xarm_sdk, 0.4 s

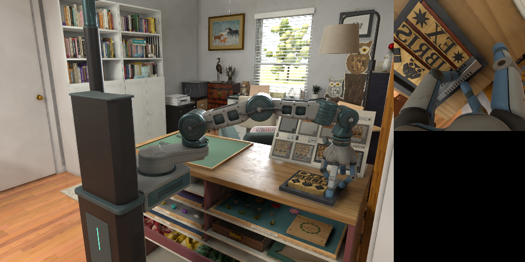R 419 -590 40, 8 -1 -100, -5 -100 0, 14, tips 0 -16 158, 102 0 154, 0 17 157, -102 0 153. Base. Camera -655 -725 500, 78 57 -26, 59 -81 -1
arm.set_servo_cartesian([419.3, -589.8, 39.7, 179.9, -4.7, -2.8])
arm.set_gripper_position(73)
arm.move_thumb(0.0, -16.1, 157.9)
arm.move_index(101.8, 0.0, 154.0)
arm.move_middle(0.0, 16.8, 156.8)
arm.move_ring(-101.9, 0.0, 153.5)
base.move(0.0, 0.0, 0.0)

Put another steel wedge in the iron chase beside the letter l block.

arm.set_servo_cartesian([419.6, -589.3, 39.1, 179.8, -4.9, -2.7])
arm.set_gripper_position(97)
arm.move_thumb(0.0, -19.0, 157.7)
arm.move_index(101.7, 0.0, 154.1)
arm.move_middle(0.0, 18.9, 156.3)
arm.move_ring(-101.2, 0.0, 153.9)
base.move(0.1, 0.0, 0.0)
